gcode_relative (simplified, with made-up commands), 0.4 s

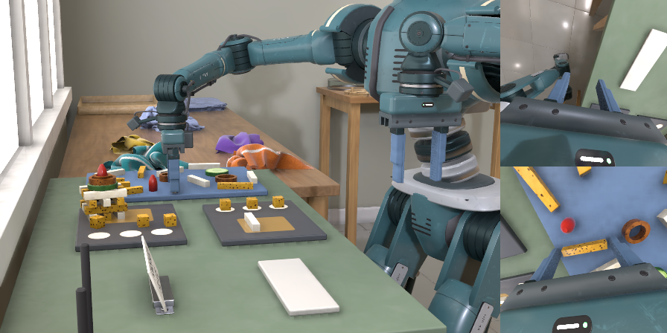R 462 -319 30, 0 2 -100, -30 -95 -2, 92. L 309 316 157, 0 0 -100, 97 -25 0, 50. Base. Camera 999 1126 382, -44 -87 -20, -89 45 0

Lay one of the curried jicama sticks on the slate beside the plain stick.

T1 G91 G1 X0.0 Y0.0 Z0.0 A0.0 B0.0 C0.0 S85.7
